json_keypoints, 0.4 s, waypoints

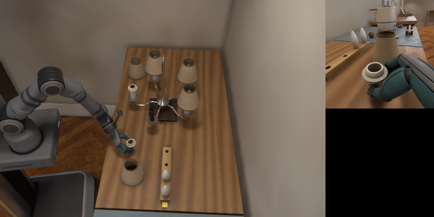R 520 -50 38, 74 -12 -66, -16 -99 0, 23, tips 13 20 104, 17 55 105, 4 56 105. Base. Camera 563 -802 1165, 9 65 -76, 99 -13 1
{"arm": {"points": [431.2, -34.8, 117.2, 523.4, -28.2, 37.7, 516.3, -71.0, 37.7], "thumb": [13.1, 19.6, 104.1], "index": [17.4, 55.2, 105.3], "middle": [3.5, 56.0, 105.0]}, "base": [0.0, 0.0, 0.000]}

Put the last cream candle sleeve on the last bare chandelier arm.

{"arm": {"points": [435.0, -31.1, 151.6, 526.1, -31.6, 72.1, 521.3, -60.3, 72.1], "thumb": [14.6, 35.8, 99.9], "index": [17.5, 44.1, 102.2], "middle": [3.6, 50.7, 103.3]}, "base": [-0.1, -0.1, 0.000]}
